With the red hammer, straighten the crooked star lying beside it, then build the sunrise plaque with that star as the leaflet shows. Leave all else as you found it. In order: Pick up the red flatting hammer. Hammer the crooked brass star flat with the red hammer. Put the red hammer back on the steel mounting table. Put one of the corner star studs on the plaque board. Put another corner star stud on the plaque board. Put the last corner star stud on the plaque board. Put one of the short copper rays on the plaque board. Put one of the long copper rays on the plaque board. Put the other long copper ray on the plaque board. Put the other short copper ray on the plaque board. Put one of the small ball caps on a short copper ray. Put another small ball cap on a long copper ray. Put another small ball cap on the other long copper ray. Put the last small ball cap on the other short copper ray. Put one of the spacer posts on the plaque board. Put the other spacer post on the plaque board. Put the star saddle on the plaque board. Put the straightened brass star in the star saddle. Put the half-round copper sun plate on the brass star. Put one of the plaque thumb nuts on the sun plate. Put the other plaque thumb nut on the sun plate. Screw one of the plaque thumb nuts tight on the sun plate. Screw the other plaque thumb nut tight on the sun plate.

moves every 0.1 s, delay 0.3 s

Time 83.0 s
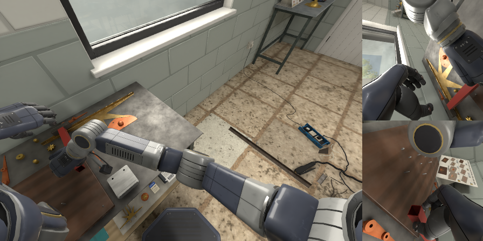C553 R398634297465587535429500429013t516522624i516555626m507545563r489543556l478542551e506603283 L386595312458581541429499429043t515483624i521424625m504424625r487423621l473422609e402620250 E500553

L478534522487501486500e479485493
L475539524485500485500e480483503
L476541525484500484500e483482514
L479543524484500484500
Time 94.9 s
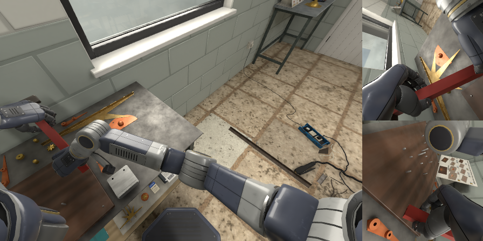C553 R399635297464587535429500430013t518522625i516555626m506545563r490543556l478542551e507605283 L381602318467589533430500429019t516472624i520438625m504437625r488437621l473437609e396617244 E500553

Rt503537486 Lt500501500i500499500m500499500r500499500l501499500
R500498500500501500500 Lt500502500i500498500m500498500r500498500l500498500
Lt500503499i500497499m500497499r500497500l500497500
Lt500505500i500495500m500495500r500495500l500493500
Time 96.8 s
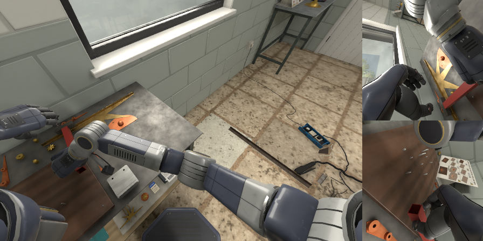C553 R399635297465587535429500429013t518523625i516556626m506546563r490543556l478542551e507605283 L384602315465587536429500430044t515483625i521424626m504424625r488423622l472422610e398618244 E500553

L481542523484502485500
L483543520484502486500e485480523
L488543514485501487500e488482521
Rt499535487 L493541508487500489500e493486520
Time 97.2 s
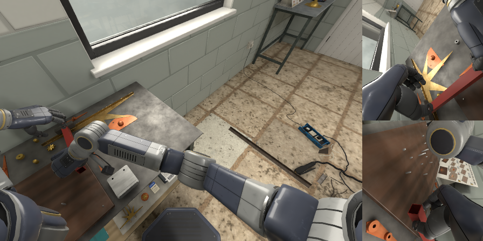C553 R399635297465587535429500429013t517523625i516556626m506546563r490543556l478542551e507605283 L375620326488598513426500433044t515483625i521424626m504424625r488423622l472422610e392611253 E500553

L497532503491500492500
L500520501494500494500t500495500i500505500m500504500r500504500l500503500
L501509500t500488500i500512500m500512500r500512500l500511500
Lt500488500i500513500m500512500r500512500
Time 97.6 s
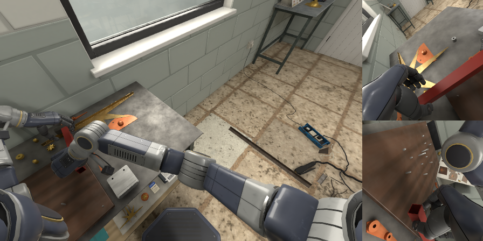C553 R399635297465587535429500429013t517523625i516556626m506546563r490543556l478542551e507605283 L371638331507599491425500434044t515483625i521424626m504424625r488423622l472422610e388605261 E500553

Lt500488500i500513500m500512500r500512500l500511500
Lt500497499i500502499m500501499r500506500
Lt501486495i500507497m500503498r500503499
Lt503472489i499512495m501505497r500504498
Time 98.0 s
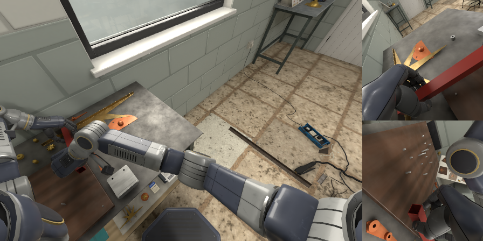C553 R399635297465587535429500430013t517523625i516556626m506546563r490543556l478542551e507605283 L371642331511599487425500434023t515472625i521435626m504434626r488434622l472432610e388604263 E500553

Lt504467486i499516494m501507497r500505498
Rt498535487 L501497499t503469487l500503499
L501486499504499503500t504468487i500518494m500509497l500504499
L501472498508499507500
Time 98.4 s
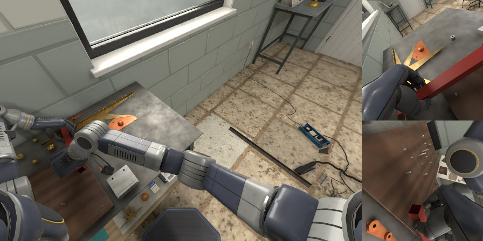C553 R399635297465587535429500430013t517523625i516556626m506546563r490543556l478542551e507605283 L371642331511599488425500434020t515471624i521436625m504435625r487436622l472436610e388604263 E500553

L503458496511499510500t504468486
R503500498 L506451491513498512500t504467486l501502500
R503500498500499500500 L510444486515498513500
L515443481515498514500e504509479
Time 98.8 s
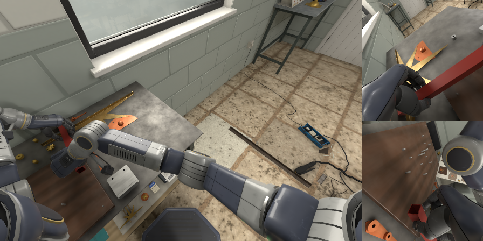C553 R399634296465587535429500430013t516523624i516556626m506546563r490543556l478542551e508605283 L371636331504600495425500434019t515471624i522437625m504437625r487437622l472438609e389607258 E500553

R502500499 L520447476515497514500e507511478
R502499499 L523453472515497514500e506510475
R502499499 L526460471514498514500e506509473
R502499499 L528467471513499512500e509510478
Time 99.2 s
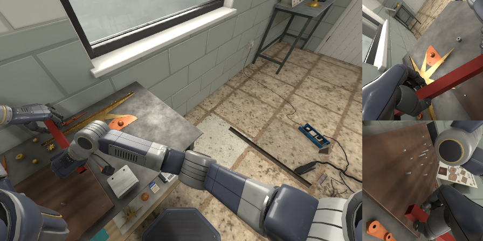C553 R399634296464587535430500429013t515523624i516556626m506546563r490543556l478542551e508605283 L374614326483597518427500431019t515471624i522437625m504437625r487437621l473438609e392612249 E500553

R501499499501499500500 L526474474511499510500e511511486
R501499500 L521484479508499508500t503474491i499512496m500505498r501503499e511510490
L513492488504499504500t501491498i499504499m500502500r500501500l500501500
L505497496501500501500t500501500i500499500m500499500r500499500l500499500
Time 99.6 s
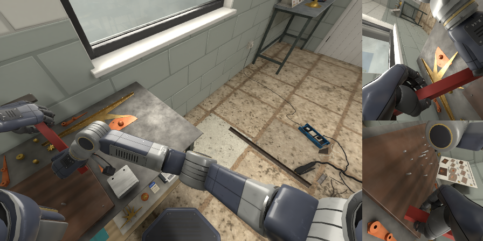C553 R400634296464587535430500429013t514523624i516556626m506546563r490543556l478542551e508605283 L384598315463585537429500429019t515471624i522437625m504437625r487437621l473438609e396617240 E500553

Lt500502500i500498500m500498500r500497500l500497500
Lt500502500i500497500m500496500r500496500l500497500
R500496499500500500500 Lt500504500i500495500m500495500r500495500l500494500
L501499498t500510499i500489500m500488500r500489500l500489500
